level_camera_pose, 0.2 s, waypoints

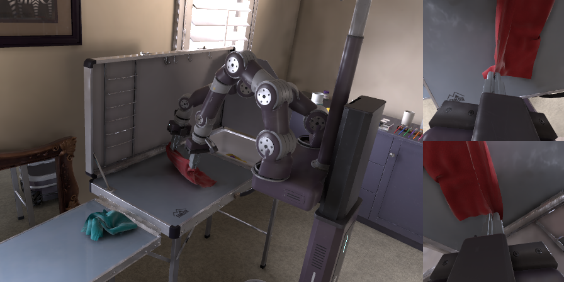R -98 680 1567, -18 98 4, -86 -14 -49, 2. L -3 679 1397, -14 98 14, 86 5 51, 2. Base. Camera 1580, 4 37 93, 99 -11 0
R476670642482598504414486451002 L499670599486598514586505551002 B500500500

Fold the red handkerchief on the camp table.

R472674640479598504415484449002 L496673597484598514585506552004
